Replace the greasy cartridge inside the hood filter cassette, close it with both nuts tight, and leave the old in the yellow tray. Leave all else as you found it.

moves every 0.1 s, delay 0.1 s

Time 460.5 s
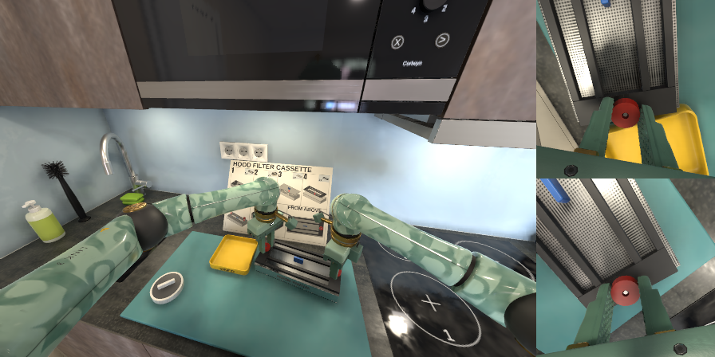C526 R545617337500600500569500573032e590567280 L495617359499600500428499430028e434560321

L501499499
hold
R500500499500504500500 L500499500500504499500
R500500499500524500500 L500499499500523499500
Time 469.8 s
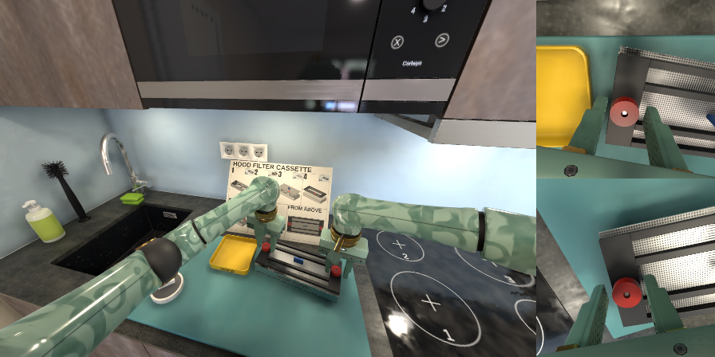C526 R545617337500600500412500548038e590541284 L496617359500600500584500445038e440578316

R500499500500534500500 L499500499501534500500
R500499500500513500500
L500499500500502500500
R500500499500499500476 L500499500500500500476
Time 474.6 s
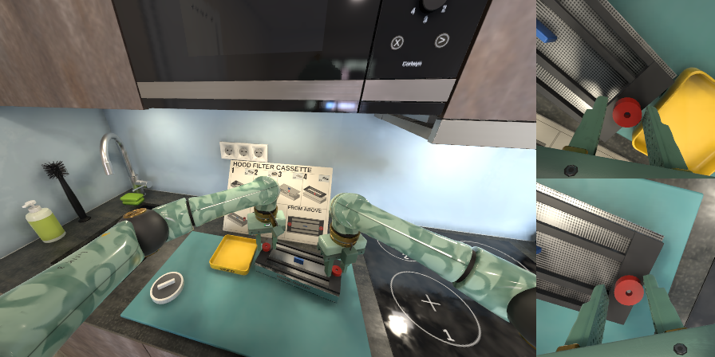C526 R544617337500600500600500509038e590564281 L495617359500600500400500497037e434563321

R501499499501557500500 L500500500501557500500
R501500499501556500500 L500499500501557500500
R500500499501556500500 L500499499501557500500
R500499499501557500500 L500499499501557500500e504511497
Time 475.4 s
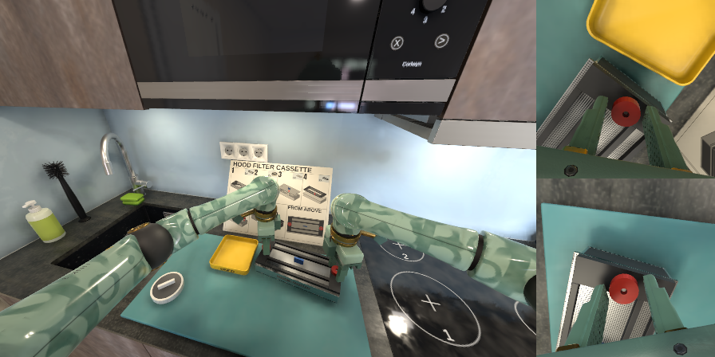C526 R545617337500600500500500400038e592555282 L495617359500600500507500600037e435570319

R500500499501557500500 L500500499501556500500
R500499499501556500500 L500499499501556500500
R500499499500556499500 L500499500501557500500
R500500499500557499500 L499500500501557500500
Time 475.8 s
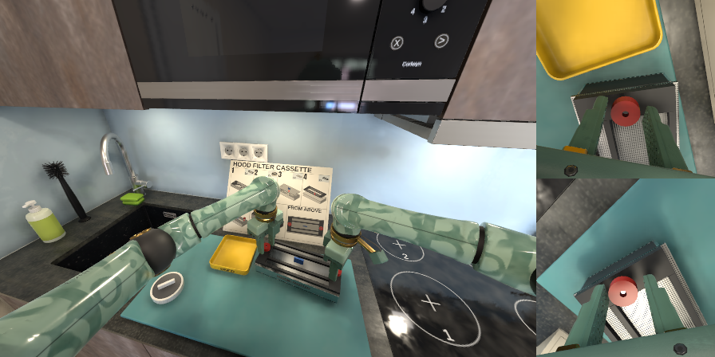C526 R545617337500600500420500440038e592548283 L496617359500600500584500554037e437574317

R500500500501557500500 L500500499501557500500e505510496
R501499500501557500500 L500500499501557500500
R501499499501557500500 L500500500501557500500
R500499499501557499500e495483502 L500499500501557500500
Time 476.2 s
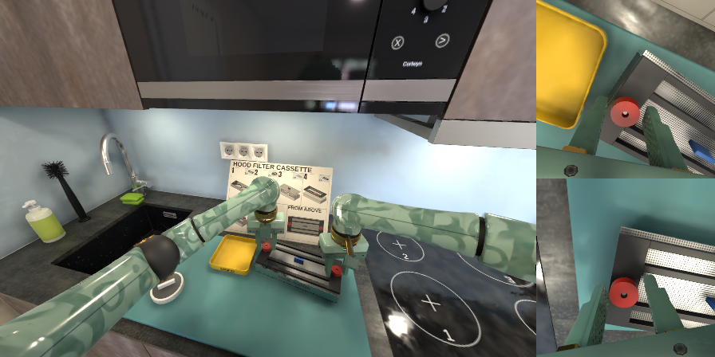C526 R545617338500600500402500519038e591543284 L495617359500600500597500474037e439577316

R500500499501557499500 L500500499500557500500
R500499499501553500500 L499500499500553500500
R500499499500534500500 L499499500501534500500
L500499500501513500500
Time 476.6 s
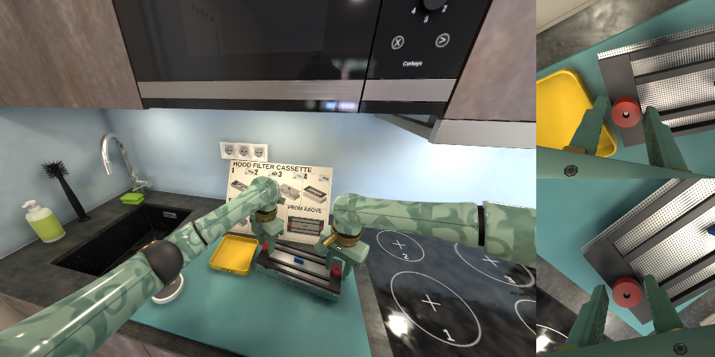C526 R545617337500600500443500582038e589537284 L495617359500600500551500414037e441579315

L500500499500502500500
R500500500500500500476 L500500499500500500476
hold
hold
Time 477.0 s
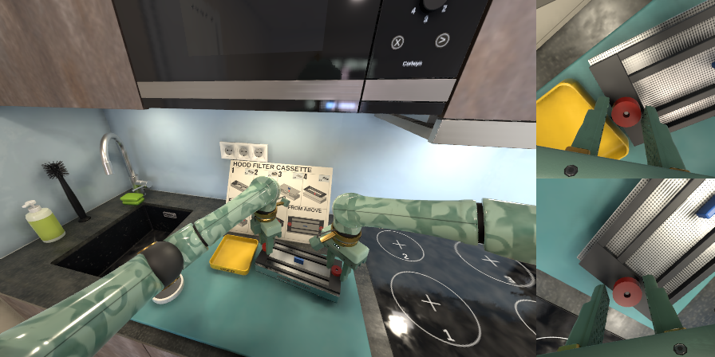C526 R544617338500600500447500585027e588537284 L496617359500600500546500411026e441579315

hold
R500499499500496500500 L499499500500496500500
R500499499500476500500 L500499500500476500500
R500499499500456501500 L500499500500456500500e498497502
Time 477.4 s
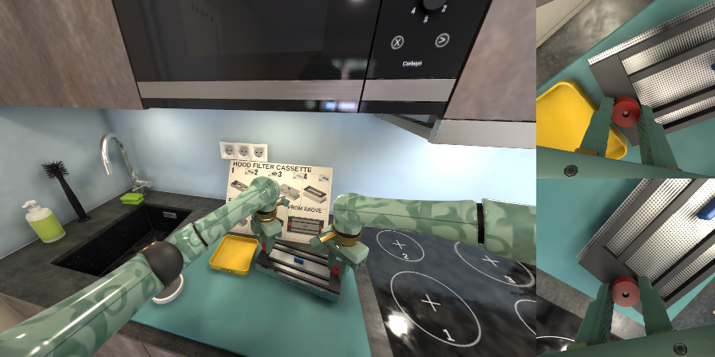C526 R544617337500600500442500581026e589537284 L496617359500600500551500414026e441579315

R500499499499445501500 L500499500499445500500
R500499500499443501500 L500499500499443500500
R499499500499443501500 L499499500499443500500
R499499500499443501500 L499499499499443500500
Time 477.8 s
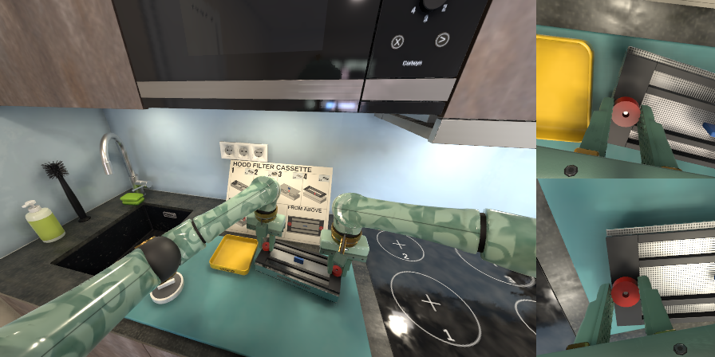C526 R545616337500600500400500506026e591544283 L495616359500600500599500486026e439576316

R499499500499443501500 L500499499499443500500
R499499500499443501500e501509499 L500499499499443500500e497495502
R499499499499443501500 L500499499499443499500
R499499499499443501500 L501499499499443499500
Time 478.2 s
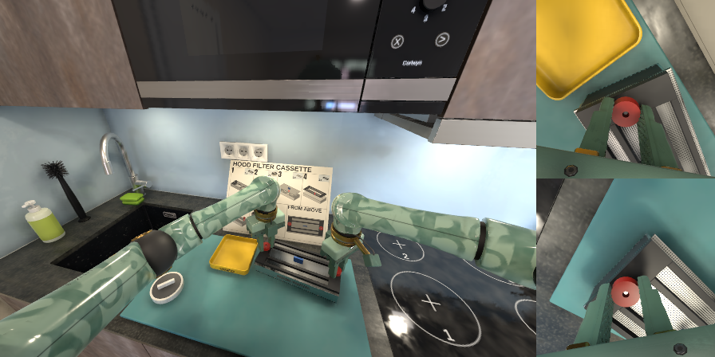C526 R545616337500600500421500438026e592548283 L495616359499600501583500555026e437574317

R498499499499444501500 L501499499499443500500
R498499499499444501500 L501499499499443500500
R498499500499443500500 L501499498499443500500
R498499500499442500500 L501499498499443499500e498494502
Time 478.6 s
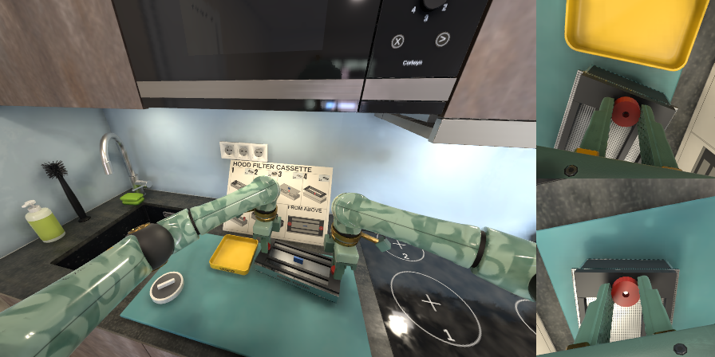C526 R545616337500600501491501400026e592553282 L495616359499600501515500599026e436570319

R498499499498442500500 L501499498499443499500
R498499499498443500500 L501499498499443500500
R498500499499443501500 L501499499499443500500
R498499500500444501500 L501499499499444500500
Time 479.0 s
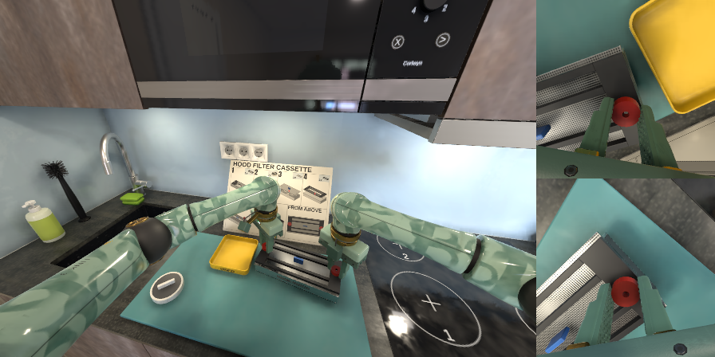C526 R545616337501600500576499435026e591559282 L495616359499600500429499571026e435566320

R498499500500444501500 L501499499500444499500
R498499500499443501500 L501499498500443499500
R498500500499443501500 L501499498499443499500e498495501
R498500500499443500500 L501499498499443499500
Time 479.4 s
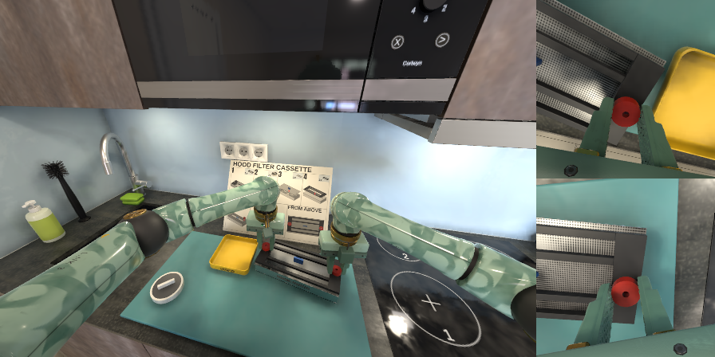C526 R545616337500600500599500511026e591564281 L495616359500600501400500496026e434563321

R498499500500443500500 L502499498499443500500
R498498500500447501500 L502498498499447500500
R498496500500466501500 L502495498499466499500
R499492500 L502492499500487499500
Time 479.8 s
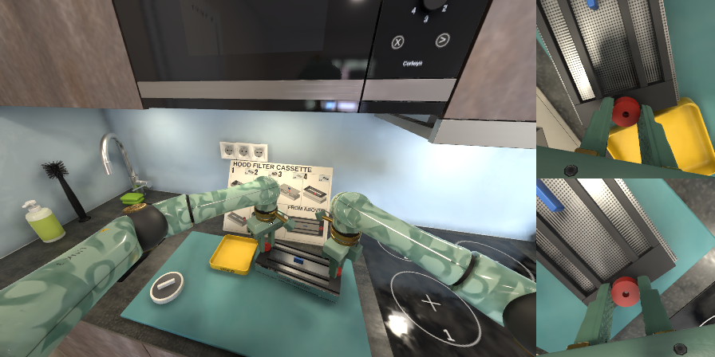C526 R545616337500600500571500570026e590567281 L495616359499600500425499434026e434560321

R498489499500498500500 L501490499
R498489499 L501488499
R499491499500500500500 L501489499
R500492499 L500491499
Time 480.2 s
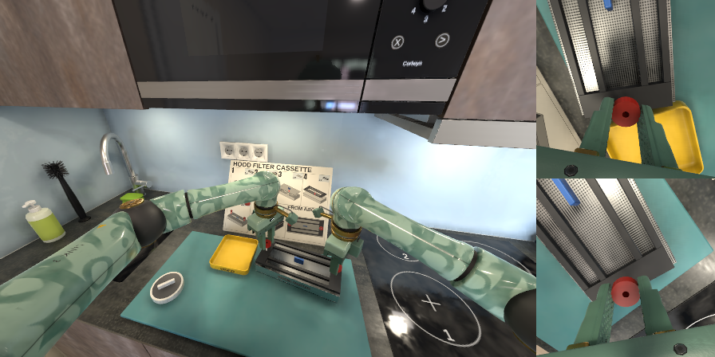C526 R544612337500600500568500574026e590566281 L496612359500600500428500431026e433557322

R500493500 L499493499
R500495500 L499495500
R500497499
hold
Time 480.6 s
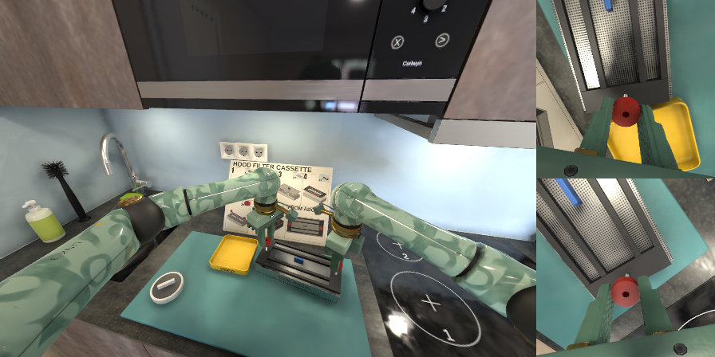C526 R545610337500600500568500574026e590564281 L495610359500600500428500431026e433556322

hold
L500499499
R500500498 L500499497
R502500490 L497500490500502500500
R505501480 L493501480500504500500
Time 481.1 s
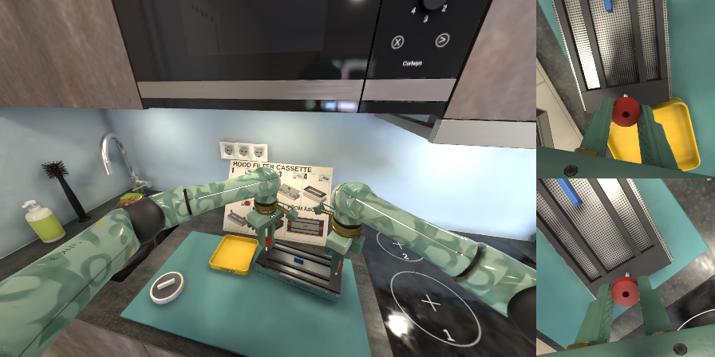C526 R545610337500600500568500574026e591564281 L495610358500600500428500431026e432556322

R507502469 L489501469500506500500
R509504461 L487502462500507500500
R510505458 L486503459499508500500
R509507460 L486506460499508501500e477506494
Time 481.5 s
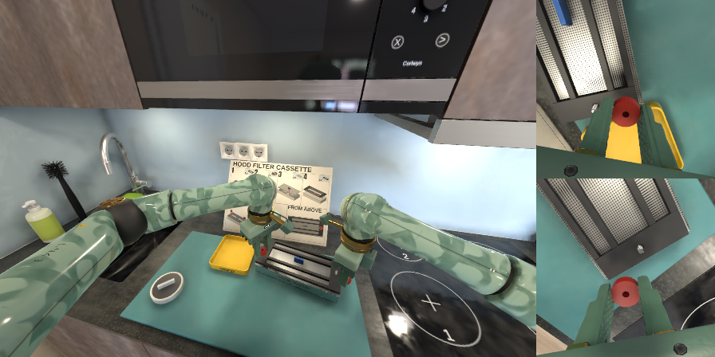C526 R547611326500600501568499574026e599565275 L492611347500600501423501437026e424556321

R507516471 L489514468499506501500
R504525483 L493524478499504500500
R501530492 L496530489
R500528497 L498530497
